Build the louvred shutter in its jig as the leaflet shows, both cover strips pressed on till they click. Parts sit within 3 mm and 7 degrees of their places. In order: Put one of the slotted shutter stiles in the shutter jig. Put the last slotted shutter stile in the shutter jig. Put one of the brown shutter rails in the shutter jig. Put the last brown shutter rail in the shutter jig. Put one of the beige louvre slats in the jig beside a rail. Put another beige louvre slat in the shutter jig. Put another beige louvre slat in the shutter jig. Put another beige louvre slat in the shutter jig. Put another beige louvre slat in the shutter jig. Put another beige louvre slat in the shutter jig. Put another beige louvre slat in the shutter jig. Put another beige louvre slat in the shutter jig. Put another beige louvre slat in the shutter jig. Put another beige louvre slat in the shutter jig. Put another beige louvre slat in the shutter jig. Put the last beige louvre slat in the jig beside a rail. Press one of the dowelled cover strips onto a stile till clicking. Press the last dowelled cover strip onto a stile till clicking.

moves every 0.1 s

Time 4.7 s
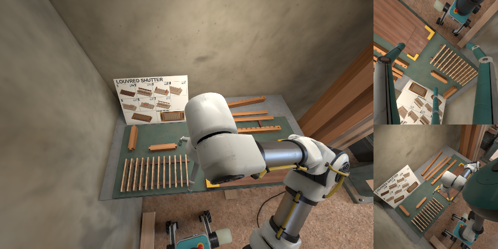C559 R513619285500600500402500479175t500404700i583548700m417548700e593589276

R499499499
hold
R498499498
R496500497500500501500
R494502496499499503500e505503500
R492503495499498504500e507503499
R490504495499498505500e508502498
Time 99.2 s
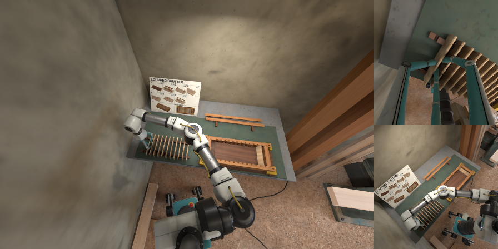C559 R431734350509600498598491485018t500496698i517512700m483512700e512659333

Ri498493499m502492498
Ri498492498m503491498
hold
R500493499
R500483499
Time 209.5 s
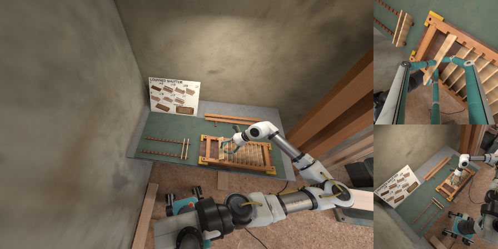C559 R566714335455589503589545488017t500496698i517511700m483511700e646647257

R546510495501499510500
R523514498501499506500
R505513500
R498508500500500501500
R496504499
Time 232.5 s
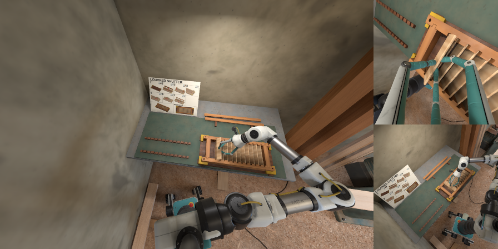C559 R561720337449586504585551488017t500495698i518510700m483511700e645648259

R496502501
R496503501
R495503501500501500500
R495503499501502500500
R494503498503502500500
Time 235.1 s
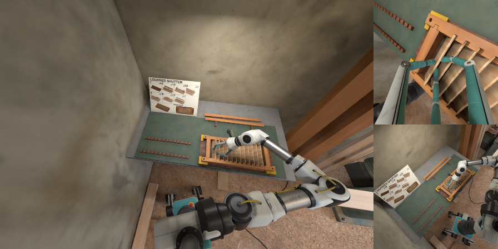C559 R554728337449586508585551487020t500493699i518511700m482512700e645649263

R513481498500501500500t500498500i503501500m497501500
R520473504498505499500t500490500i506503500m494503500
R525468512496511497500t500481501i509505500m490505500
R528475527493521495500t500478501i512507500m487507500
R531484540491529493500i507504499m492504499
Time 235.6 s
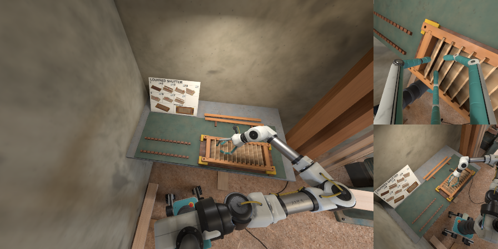C559 R563719341452587510584549476048t500474700i528516700m471517700e645647259

R532493548489535492500t500493500i502501500m498501500
R532496552488537491500i498499500m502498500
R532497553488538490500i497498500m503498500
R532497554488539490500m503498500
R532497555489539490500
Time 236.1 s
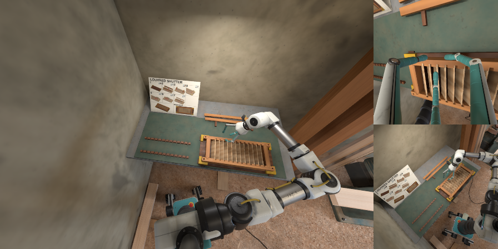C559 R578718363470594514564531430054t500468700i529517700m471517700e642652274

R533498555489539490500
R533497555489539490500e476510554
R533498555488539490500e471507557
R532498556488539489500
R532502554489537489500
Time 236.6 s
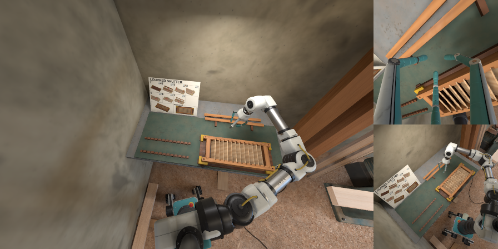C559 R593718385489599508519510402052t500468700i529516700m472516700e632656296

R527516545491532491500
R521530534493525493500
R513536520496515495500
R507532510
R502521503500502498500
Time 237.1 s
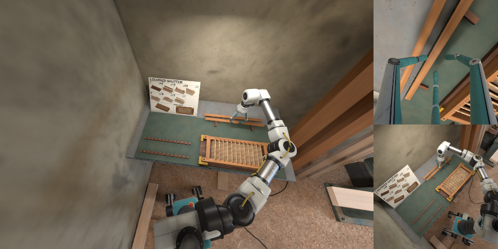C559 R602729398499600499486499401052t500468700i529516700m472516700e621659310

R500511499
hold
R499502498
hold
hold
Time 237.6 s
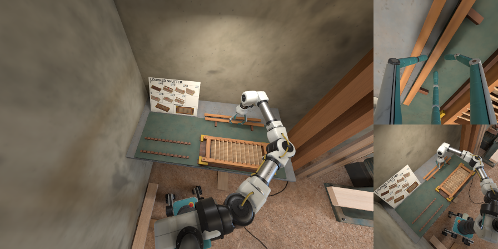C559 R602732398500600500486500401052t500468700i529516700m472516700e621660310

hold
R499504499
R499509500
R499512500500501499500
R499512500
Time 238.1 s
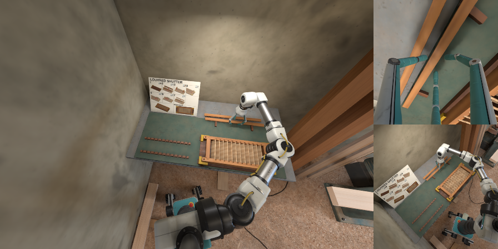C559 R602735399500600500485500401052t500468700i529516700m472516700e621661311

R499508499
hold
R499500499501500500500
hold
hold
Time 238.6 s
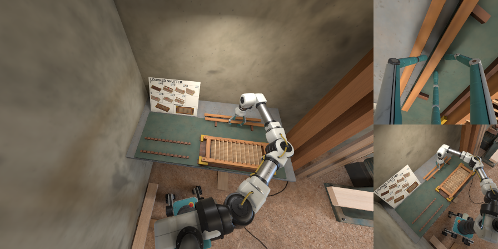C559 R602737399500600500485500401052t500468700i529516700m472516700e621662311

hold
Rt500513500i489494500m511494500
hold
Rt500510500
Rt500506499i495496499m505496499
Rt500509498i493494498m506494498
Rt500512497i492492498m507492498
Rt500515496i491491497m508490497
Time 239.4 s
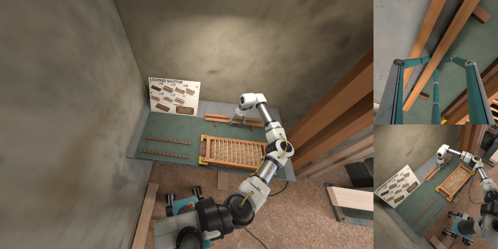C559 R602737399500600500485500401030t500477700i517512700m482512700e621662311

Rt500517495i491489497m508489497
Rt500519494i492488496m509488496
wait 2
R499487498
R499476498
R499459499
R499449496
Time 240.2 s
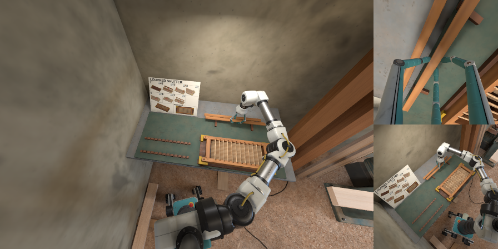C559 R602729399500600500485500401029t500478700i517511700m483511700e621660310

R497445484
R495449468
R492463446
R490478430
R488490418
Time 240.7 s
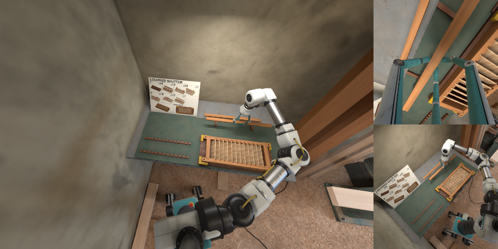C559 R600714382501600501485501401029t500478700i517511700m483511700e629655300

R487495413
R487496412498500501500
R487496412
R487496412
R486496412
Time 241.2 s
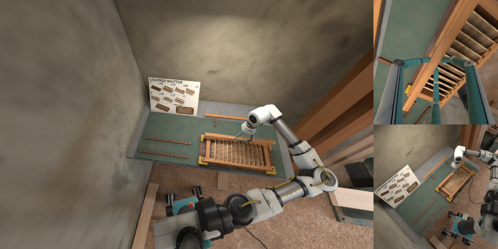C559 R595712347501600501485501401029t500478700i517511700m483511700e642651275

R486496412e515488432
R487497413
R487501419
R489507429
R491514449
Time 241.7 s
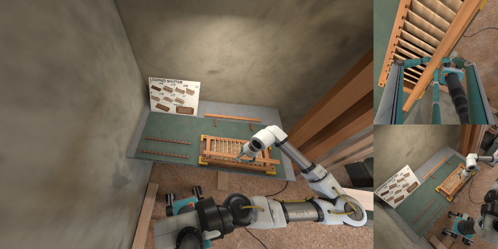C559 R590713315501600501485501401029t500478700i517511700m483511700e646646248

R494518470
R497515486
R498510494
R499505498
hold
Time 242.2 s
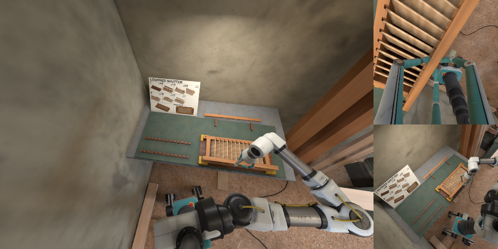C559 R590719309500600500485500401029t500478700i517511700m483511700e646644241

hold
hold
R499499499
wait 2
R499499500
R498501501499499500500
R497502503
R497504502
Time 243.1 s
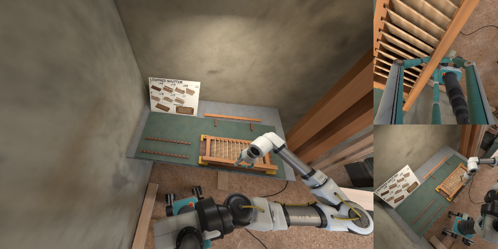C559 R589720310500600499486499401029t500478700i517511700m483511700e646645243

R498505501
R498505499
R499505499
R499504499
R499503499
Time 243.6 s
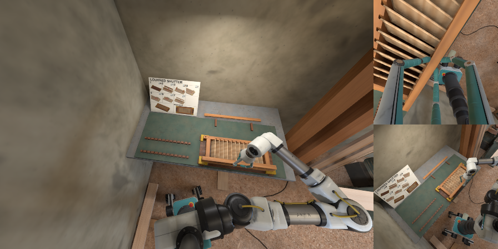C559 R589722311500600498486498401029t500478700i517511700m483511700e646645244

R499502499
R499502499
R499502499
hold
hold
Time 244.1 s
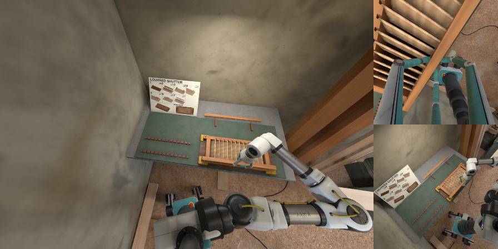C559 R589724311500600498486498401029t500478700i517511700m483511700e646645244

hold
R499498499
R499498499
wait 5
R498500499
R498501499
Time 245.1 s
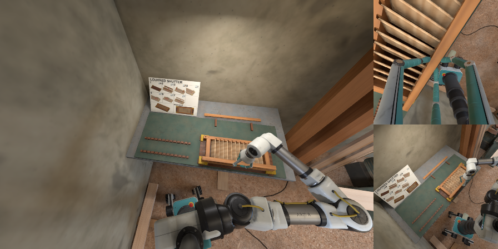C559 R589724311500600498486498401029t500478700i517511700m483511700e646644244

R498502499
R499502499
R499502499
R499502499
hold
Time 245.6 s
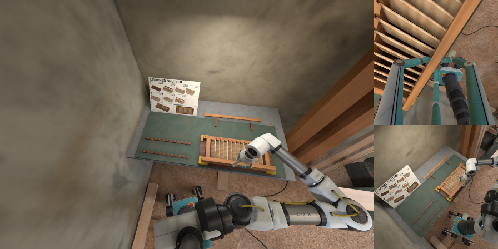C559 R589725311500600498486498401029t500478700i517511700m483511700e646644244

R499501499
R499502499
R498502499
R498502499
R498502499
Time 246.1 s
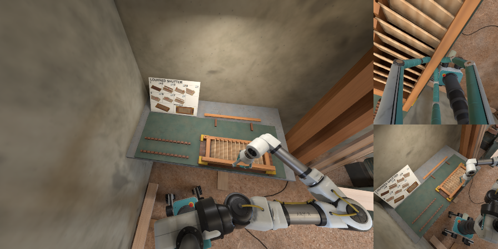C559 R589726311500600499486499401029t500478700i517512700m483512700e646644244

hold
Rt500503500i501497500m499497500
R499502499t500505500i501496500m499496500
Rt500507499i501494499m499494499
R499503499500501500500t500510498i500492498m499492499
R499503499501501500500t500512497i499490498m500490499
